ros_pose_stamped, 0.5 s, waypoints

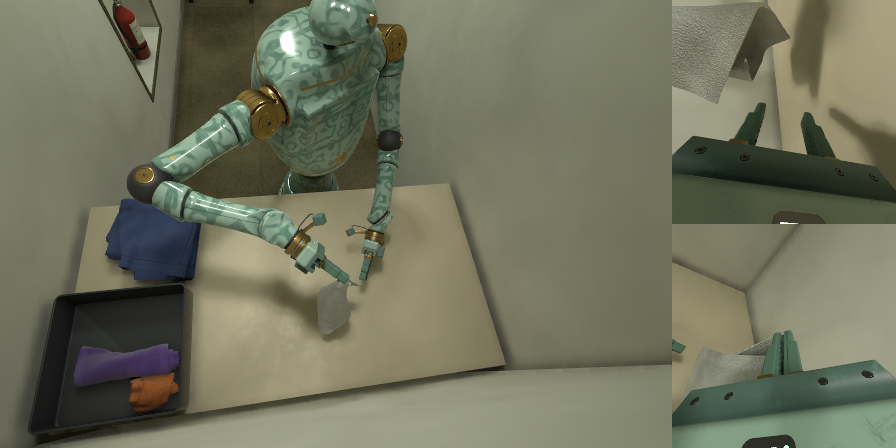R 501 -334 402, 92 29 -27, 38 -41 83, 3. L 503 -195 102, 52 -77 -37, -5 40 -91, 50. Base. Camera 605 -551 1186, -26 34 -90, 66 75 10
right_pose: {position: {x: 0.5007, y: -0.3338, z: 0.4019}, orientation: {x: 0.622, y: 0.499, z: 0.563, w: 0.217}}
right_gripper: {position: 0.0026}
left_pose: {position: {x: 0.5031, y: -0.1954, z: 0.1021}, orientation: {x: -0.170, y: 0.809, z: -0.520, w: 0.212}}
left_gripper: {position: 0.0497}
base: {forward: 0.0000, left: 0.0000, turn_left: 0.000}

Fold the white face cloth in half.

right_pose: {position: {x: 0.5007, y: -0.3337, z: 0.4020}, orientation: {x: 0.622, y: 0.499, z: 0.563, w: 0.217}}
right_gripper: {position: 0.0000}
base: {forward: 0.0000, left: -0.0001, turn_left: 0.000}
